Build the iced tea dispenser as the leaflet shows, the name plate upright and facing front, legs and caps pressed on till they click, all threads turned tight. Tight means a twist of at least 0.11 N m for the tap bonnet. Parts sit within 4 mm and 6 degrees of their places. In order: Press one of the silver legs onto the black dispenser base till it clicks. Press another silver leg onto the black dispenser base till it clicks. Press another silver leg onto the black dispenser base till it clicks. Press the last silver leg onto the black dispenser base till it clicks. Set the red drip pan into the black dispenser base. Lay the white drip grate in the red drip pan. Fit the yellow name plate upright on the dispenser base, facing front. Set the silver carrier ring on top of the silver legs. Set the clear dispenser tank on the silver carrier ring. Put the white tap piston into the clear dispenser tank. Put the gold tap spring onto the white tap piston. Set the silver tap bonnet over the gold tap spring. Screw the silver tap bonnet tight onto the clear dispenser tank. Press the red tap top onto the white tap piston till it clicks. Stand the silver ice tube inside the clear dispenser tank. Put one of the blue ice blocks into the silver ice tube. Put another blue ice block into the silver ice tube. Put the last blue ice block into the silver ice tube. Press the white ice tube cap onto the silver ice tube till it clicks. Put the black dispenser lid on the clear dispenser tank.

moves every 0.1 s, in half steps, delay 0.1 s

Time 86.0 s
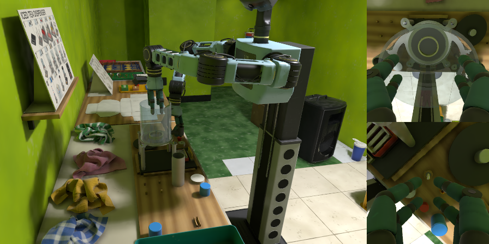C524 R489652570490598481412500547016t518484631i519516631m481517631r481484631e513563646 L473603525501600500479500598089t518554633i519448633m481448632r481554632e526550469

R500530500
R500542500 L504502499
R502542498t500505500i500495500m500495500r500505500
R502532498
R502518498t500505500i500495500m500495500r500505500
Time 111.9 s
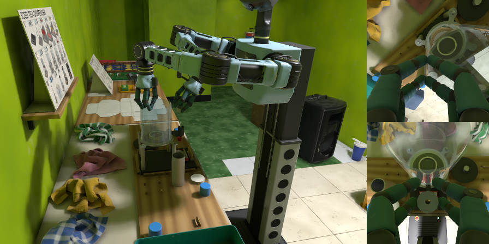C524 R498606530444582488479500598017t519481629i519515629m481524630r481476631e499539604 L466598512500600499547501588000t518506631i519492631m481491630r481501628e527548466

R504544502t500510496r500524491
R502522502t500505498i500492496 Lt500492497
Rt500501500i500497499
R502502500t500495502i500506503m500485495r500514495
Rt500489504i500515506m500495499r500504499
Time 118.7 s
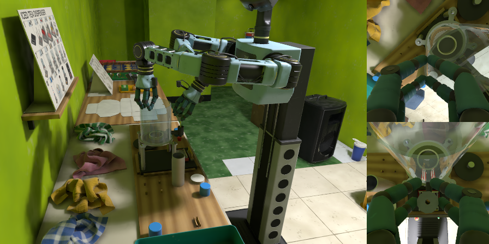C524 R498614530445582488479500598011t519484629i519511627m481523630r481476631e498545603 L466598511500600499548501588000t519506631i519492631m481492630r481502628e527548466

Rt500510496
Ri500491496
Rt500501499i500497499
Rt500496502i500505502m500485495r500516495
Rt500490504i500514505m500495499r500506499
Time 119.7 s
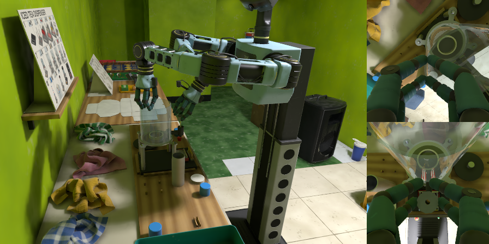C524 R498614530445582488479500598002t519489627i519507625m481522630r481477630e498545603 L466598511500600499548501588000t519506631i519492631m481492630r481502628e527548466

Rt500501500i500497499
Rt500496502i500505503m500485495r500516495
Rt500490504i500514506m500495499r500506499
R502500500t500492502i500512504m500494498r500507498
R502504500500500498500t500501499i500499499m500484494r500517494
R502508500t500510496i500487494m500476491r500524491
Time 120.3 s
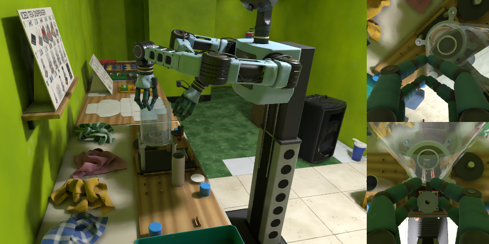C524 R498614530445582488479500598014t519483629i519513628m481523630r481476631e498545603 L466598511500600499548501588000t519506631i519492631m481492630r481502628e527548466

R502512500r500524491
R502514502t500505498i500492496
R502514502t500501500i500497499
R502514502t500495502i500507503m500487496r500514496
R502514500t500489504i500516506m500497499r500503499
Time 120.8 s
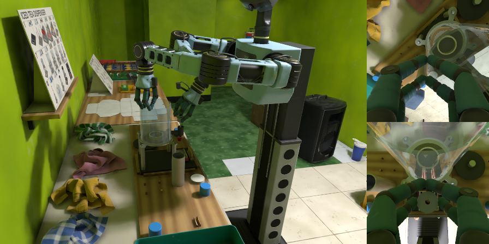C524 R498616530445583488479500598000t519490626i519504624m481522630r481477630e498546603 L466598511500600499548501588000t519506631i519492631m481492630r481502628e527548466

R502512500t500492502i500512504m500494498r500507498
R502512500t500502499i500498499m500483495r500517494
R502512500t500510496i500485493m500476491r500524491
R502514500r500524491
R502514500i500492496
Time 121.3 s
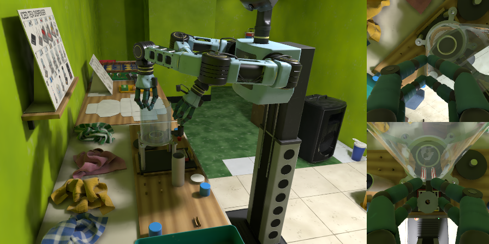C524 R498619530445583488479500598006t519487627i519509626m481522630r481477630e498548602 L466598511500600499548501588000t519506631i519492631m481492630r481502628e527548466

R502514502t500501500i500498499
R502500500t500495502i500507503m500487496r500514496 L502500500500500500500
Rt500489504i500516506m500497499r500503499
Rt500489504i500516506m500499500r500502500
Rt500493502
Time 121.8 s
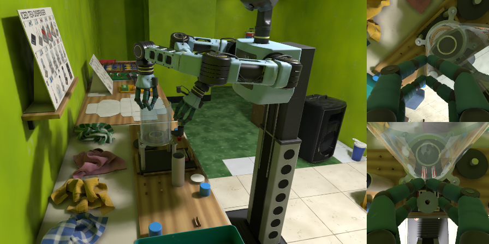C524 R498620530445583488479500598008t519485628i519509626m481523630r481476630e498548602 L466598511500600499548501588000t519506631i519492631m481492630r481502628e527548466

hold
hold
Ri500500499m500496499r500504499
Rt500507498i500490496m500486496r500514496
Rt500513495i500480492m500477491r500523491
Rt500513496i500481493m500476491r500524491
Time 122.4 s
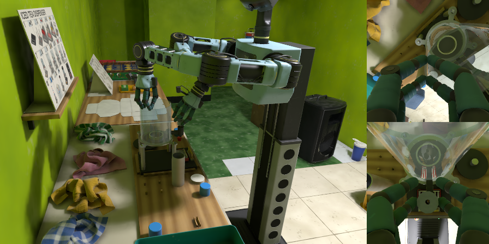C524 R498620530445583488479500598022t519480630i519518629m481523630r481476631e498548602 L466598511501600499548500588000t519506631i519492631m481493630r481503628e527548466

Rt500507497i500489495m500477491
R502498502t500502499i500497499
Rt500497501i500504502m500484494r500517494
Rt500491504i500513506m500494499r500507499
Rt500490504i500515506m500497500r500504500
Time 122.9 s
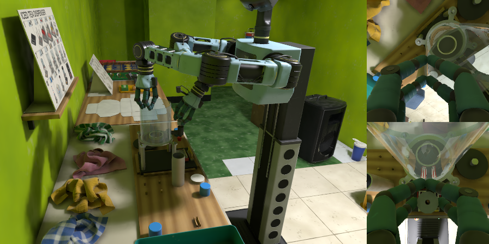C524 R498620530445583488479500598000t519489626i519504624m481522630r481477630e498548602 L466598511501600499548500588000t519506631i519493631m481493630r481503629e527548466

Rt500499500i500503501m500486496r500514496
R502488500t500509496i500488494m500477491r500524491
R502476500t500510496i500485493m500476491 Lt499494498m501504499r500499500
R502466500
R500464500i500496499m500477491r500523491
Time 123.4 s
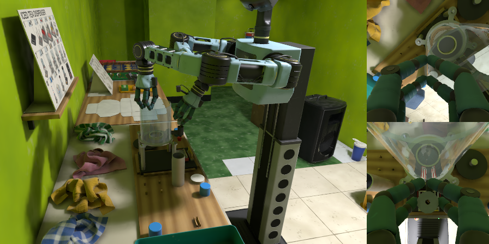C524 R498618530445583488479500598000t519490626i519505625m481522630r481477631e498548602 L466598511501600499548500588000t519505631i519493630m481493630r481503629e527548466

R502472500t500499501i500502501m500481493r500520493 Lm501504498r500498499
Rt500493503i500511504m500491497r500510497 Lt500494497m501504498r500499500
R502492500t500488504i500517506m500499500r500501500 Lm501505498r500498499
Rt500495502i500506503m500489497r500511497
Rt500506497i500491496m500479492r500521492
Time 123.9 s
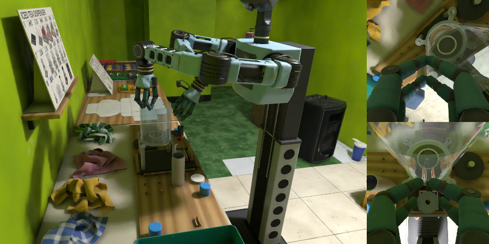C524 R498614530445583488479500598012t519484629i519512628m481523630r481476631e498545603 L466597511500600499548501588000t518504630i519495630m481493630r481503629e527548466

Rt500511495i500484492m500476490r500524490
Ri500488494m500477491
Rt500503499i500495498m500477491r500523491
Rt500499501i500501501m500480493r500520493
Rt500493503i500510504m500490497r500510497
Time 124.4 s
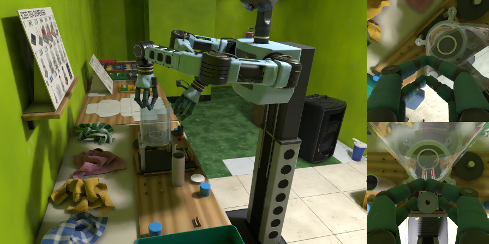C524 R498613530445583488479500598000t519490626i519503624m481522630r481477630e498545603 L466597511500600499548501588000t518504630i519495630m481493630r481503629e527548466

Rt500488504i500517506m500499500r500501500
Rt500494502i500510504m500492498r500508498
Rt500505498i500495498m500482494r500518494
Rt500512496i500484493m500476491r500524491
hold
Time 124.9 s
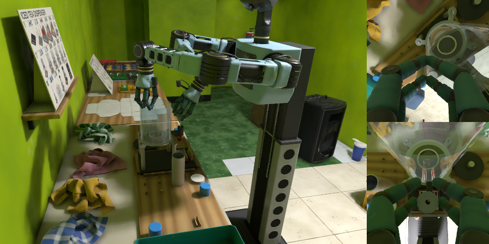C524 R498613530445583488479500598010t519485628i519511627m481523630r481477631e498545603 L466597511500600499548501588000t518504630i519495630m481493630r481503629e527548466

Rt500504498i500492496m500477491
Rt500499500i500500501m500480492r500521492
Rt500493503i500509504m500490497r500511497
Rt500488504i500517506m500499500r500501500
Rt500495502i500508503m500490497r500510497
Rt500506498i500493497m500480493r500520493
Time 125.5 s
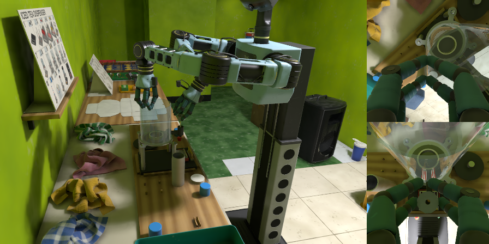C524 R498613530445583488479500598011t519484629i519511627m481523631r481476631e498545603 L466597511500600499548501588000t518504630i519495630m481493630r481503629e527548466

Rt500511496i500485493m500476491r500524491
Lt501495498i499506498
Rt500503498i500494497m500477491r500523491
Rt500499500i500501501m500481493r500520493
Rt500492503i500510504m500491497r500510497
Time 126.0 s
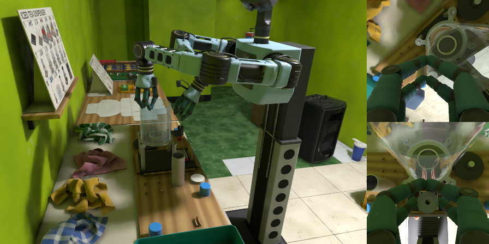C524 R498613530445583488479500598000t519490626i519503624m481522630r481477631e498545603 L466597511500600499548501588000t518504630i519494630m481493630r481503629e527548466

Rt500488504i500517506m500499499r500501499
Rt500495502i500508503m500490497r500510497
Rt500506498i500493497m500480493r500520493
Rt500512496i500484493m500476491r500524491
Rt500509496i500487494
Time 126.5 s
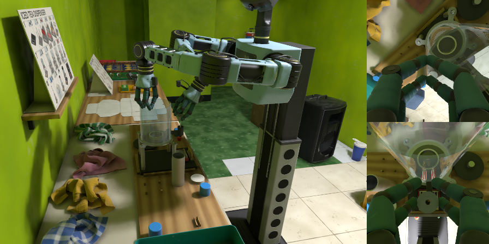C524 R498613530445583488479500598013t519484629i519513628m481523630r481477630e498545603 L466597511500600499548501588000t519504630i519494630m481493630r481503629e527548466

Rt500504498i500494497
Rt500499501i500501501m500481493r500519493
Rt500492503i500510504m500491497r500509497
Rt500488504i500517506m500499500r500501500
R500502502t500496501i500506502m500488497r500512497
R500506502502500498500t500507497i500491496m500478492r500522492
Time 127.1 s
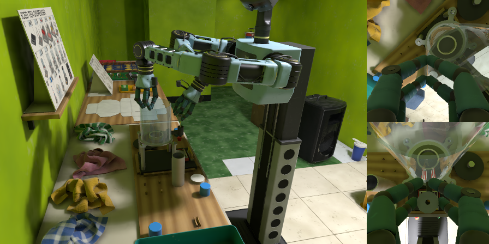C524 R498613530445583488479500598012t519484629i519511627m481523630r481476630e498545603 L466597511500600499548501588000t519504630i519494630m481493630r481503629e527548466

R500510502t500511496i500485493m500476491r500524491
R500512500i500488495
R502514500t500503499i500495498
R502514500t500498501i500502502m500482494r500519494
R502514500t500492503i500511505m500492498r500509498
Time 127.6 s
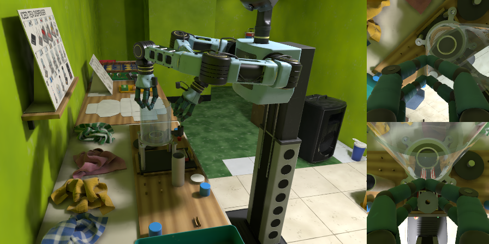C524 R498615530446583489479499598000t519490626i519503624m481522630r481477630e498546603 L466597511500600499548501588000t519504630i519494630m481493630r481503629e527548466

R500514500t500488504i500517506m500499500r500501500
R500514500t500497501i500505502m500488497r500512497
R502514502t500508497i500490495m500478492r500522492
R502514502t500511495i500484492m500476490r500524490
R502514502t500507497i500489495
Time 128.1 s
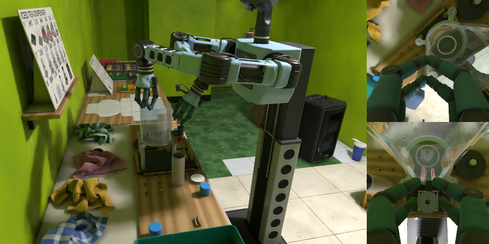C524 R497618530446583489479499598010t519485629i519511628m481522631r481477631e498548602 L466597511500600499548501588000t519504630i519494630m481493630r481503629e527548466

R502512500i500496498
R502512500t500498501i500503501m500482493r500519493
R502500500t500492503i500511505m500492498r500508498 L502500500
Rt500488504i500517506m500499500r500501500
hold
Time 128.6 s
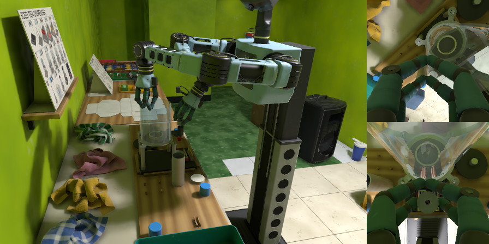C524 R498620530446583489479500598003t519487627i519507625m481523630r481477630e498549602 L466597511500600499548501588000t519504630i519494630m481493630r481503629e527548466

Li500507497
L502500500i500506498
Ri500501500 Lt500496498i500506497
Rt500501500i500499500m500496499r500504499
Rt500507498i500489497m500486496r500514496
Rt500514495i500480492m500477491r500523491
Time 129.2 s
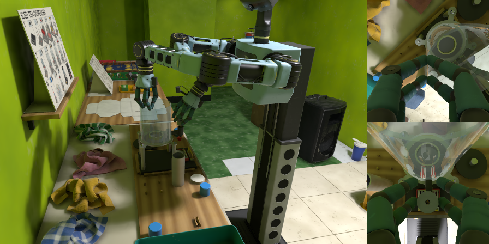C524 R498620530446583489479499598026t519478630i519520630m481524631r481476631e498549602 L466597511500600499548500588000t519504630i519494630m481492630r481505629e527548466

Ri500481492m500476491r500524491
Ri500489495
Rt500502500i500497499m500477491
R502502500t500498501i500503502m500482494r500519494
R502504500t500492503i500511505m500492498r500509498
R502506500t500488504i500517506m500499500r500502500
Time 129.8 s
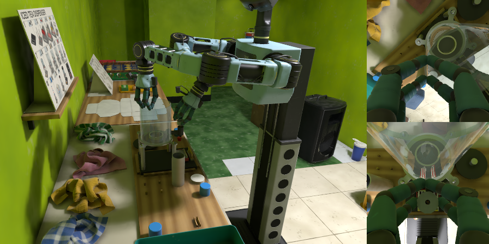C524 R498620530446583489479499598000t519490627i519504624m481522630r481477630e498549602 L466597511500600499548500588000t519504630i519494630m481492630r481505629e527548466

Rt500497501i500505502m500489497r500512497
Rt500508497i500490495m500478492r500522492
R500502502t500511496i500484493m500476491r500524491
R502498500i500488494
Ri500495498r500523491
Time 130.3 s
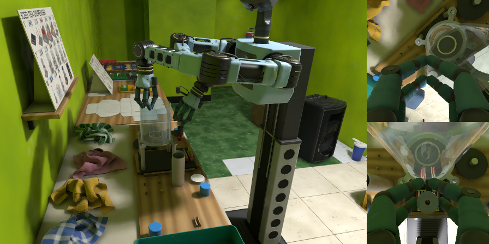C524 R498620530446583489479499598000t519489627i519506625m481522630r481477630e498549602 L466597511500600499548500588000t519504630i519494630m481492630r481505629e527548466

R500498498t500498500i500502501m500482493r500518493
R500496502t500492503i500512505m500492498r500508498
Rt500488504i500517506m500499500r500501500
R501498504t500497501i500505502m500488497r500512497
R502502502t500508497i500490495m500478492r500522492
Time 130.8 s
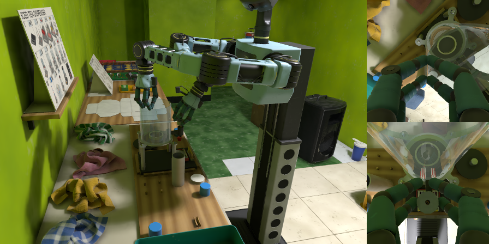C524 R497620530446583489479499598013t519483629i519512628m481523631r481476631e498549602 L466597511500600499548500588000t519504630i519494630m481492630r481505629e527548466

R502504502t500511496i500484493m500476491r500524491
R502506500i500489495
R502506500i500496498r500523491
Rt500498500i500502501m500481493r500518493
R502504500t500492503i500511505m500492498r500508498 Lm500506497
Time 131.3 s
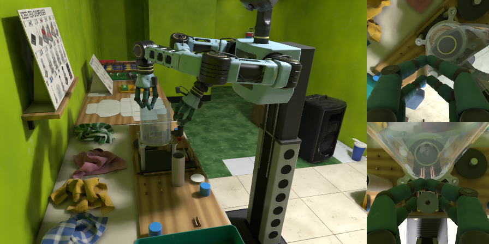C524 R497620531446583489479500598000t519490626i519503624m481522630r481477630e498549602 L466597511500600499548500588000t519504630i519494630m481492630r481505629e527548466

Rt500488504i500517506m500499500r500501500
Rt500497502i500506502m500488497r500512497
R502504500t500508497i500490495m500478492r500522492
Rt500511496i500484493m500476491r500524491
R502504500i500488495
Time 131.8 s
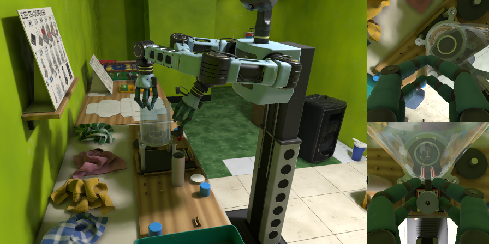C524 R497621531446583489479499598011t519485629i519512627m481523631r481477630e497549602 L466597511500600499548500588000t519504630i519494630m481492630r481505629e527548466

Ri500495498m500477491
R502506500500500498500t500498500i500503501m500481493r500518493
Rt500492503i500512505m500492498r500508498
R502504500t500488504i500517506m500499500r500501500
R502504500500500498500t500497501i500505502m500488497r500512497
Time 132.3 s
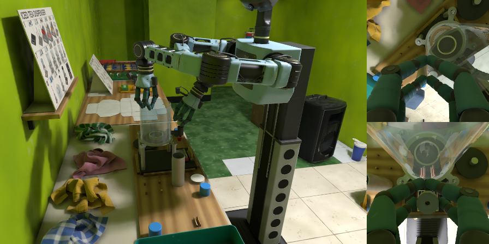C524 R498621531446584489479499598000t519489627i519505625m481522630r481477630e497549602 L466597511500600499548500588000t519504630i519494630m481492630r481505629e527548466

R502502500502500498500t500508497i500490495m500478492r500522492
Rt500511496i500484493m500476491r500524491
R502502498502500498500i500488495
R502504498500500498500i500495498
R502504500500500498500t500498501i500503502m500481494r500518494
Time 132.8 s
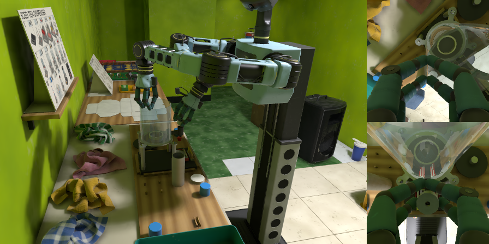C524 R498621531448585490479499598000t519490626i519503624m481523630r481477630e497549602 L466597511500600499548500588000t519504630i519494630m481492630r481505629e527548466

Rt500492503i500512505m500491498r500508498
Rt500488504i500517506m500498500r500501500
R500500498t500497501i500505502m500488497r500511497
Rt500508497i500490495m500478492r500522492
Rt500511496i500484493m500476491r500524491
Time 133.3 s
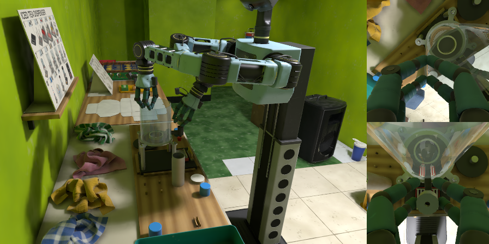C524 R498621531448585490479499598018t519481630i519515629m481523631r481476630e497549602 L466597511500600499548500588000t519504630i519494630m481492630r481505629e527548466

R502498500i500488494
R501496504i500495498
R501500504t500498500i500502501m500481493r500518493
R502502502t500492503i500511505m500492498r500508498
R502504500t500488504i500517506m500499500r500501500
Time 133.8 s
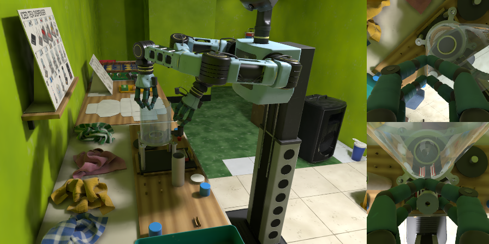C524 R498621531448585490479499598000t519490627i519504624m481523631r481477630e497549602 L466597511500600499548500588000t519504630i519494630m481492630r481505629e527548466

R502504498t500497501i500506502m500488496r500512497
R502506500t500508497i500490495m500478492r500522492
Rt500511496i500484493m500476491r500524491
Ri500488495
R502506500i500496498m500477491
